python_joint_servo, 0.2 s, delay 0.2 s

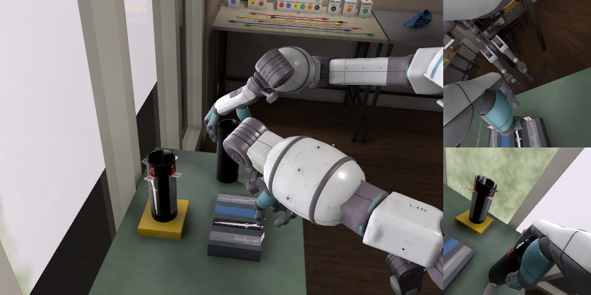R joints 80 57 -38 117 43 -97 61, 728 -352 172, -1 0 -100, 92 -39 -1, 66, tips 22 14 153, 30 99 155, 5 102 155. L joints 118 18 -90 80 112 -101 -125, 711 -32 125, 17 -11 -98, 98 -12 18, 12, tips 21 -35 153, 23 -81 154, 9 -54 93. Torso joints 392. Camera 1044 612 846, -24 -78 -58, -96 27 4
right.servo_j([1.392, 1.002, -0.671, 2.034, 0.750, -1.692, 1.060])
right.gripper.move(0.066)
right.move_thumb(0.022, 0.014, 0.153)
right.move_index(0.030, 0.099, 0.155)
right.move_middle(0.005, 0.102, 0.155)
left.servo_j([2.063, 0.321, -1.569, 1.403, 1.962, -1.762, -2.183])
left.gripper.move(0.012)
left.move_thumb(0.021, -0.035, 0.153)
left.move_index(0.023, -0.081, 0.154)
left.move_middle(0.009, -0.054, 0.093)
torso.move(0.392)

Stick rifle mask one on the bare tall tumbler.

right.servo_j([1.402, 1.023, -0.645, 1.962, 0.874, -1.527, 0.779])
right.gripper.move(0.051)
right.move_thumb(0.023, 0.033, 0.151)
right.move_index(0.030, 0.087, 0.154)
right.move_middle(0.005, 0.093, 0.154)
left.move_middle(0.009, -0.054, 0.092)
